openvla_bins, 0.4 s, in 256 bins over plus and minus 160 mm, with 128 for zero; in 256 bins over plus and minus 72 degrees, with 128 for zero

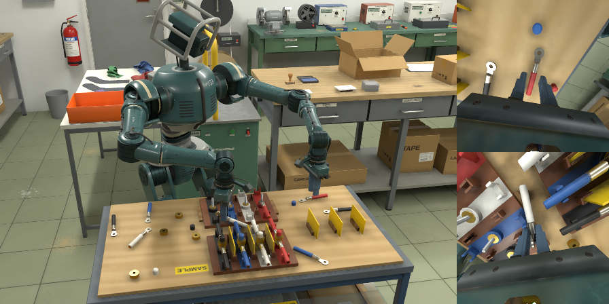R -13 219 1494, 0 90 44, -21 43 -88, 13. L 321 144 1649, -1 90 43, -30 -41 86, 26. Base. Camera 903, 0 -90 -44

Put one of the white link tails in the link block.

129 99 113 125 133 119 17 128 128 128 128 128 128 60 128 128 128
